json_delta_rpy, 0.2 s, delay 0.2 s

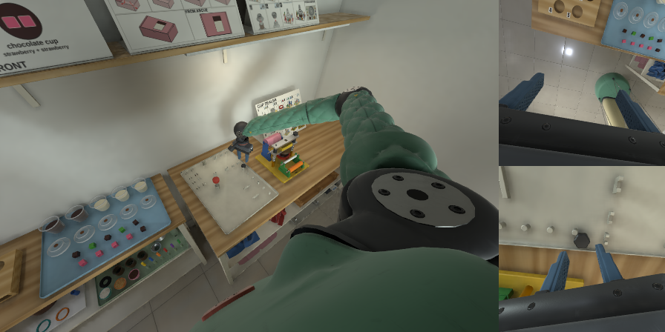R 742 -480 82, -1 0 -100, 94 35 -1, 41. L 625 636 593, 0 0 -100, 0 -100 0, 110. Base. Head -38 47. Camera 125 -47 830, 54 -42 -73, -61 -79 1

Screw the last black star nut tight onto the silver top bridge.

{"right": {"position": {"x": -0.1, "y": 0.3, "z": -1.4}}, "left": {"position": {"x": -0.5, "y": 0.0, "z": 0.2}}}
